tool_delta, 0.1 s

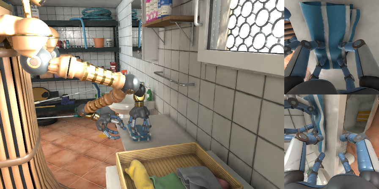R -163 593 1303, 77 60 21, -60 57 57, 80, tips 0 -50 179, 50 0 179, 0 50 179, -49 0 179. L -23 577 1255, 0 100 0, 54 0 84, 64, tips 0 42 179, 42 0 179, 0 -42 179, -41 -1 179. Base. Camera 611, 0 25 97, 100 1 0

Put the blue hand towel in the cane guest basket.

R500500500500500500499i500500500m500500500r500500500 L498504502500500491500t500500500i501500501m499501500r499500501 B500500500
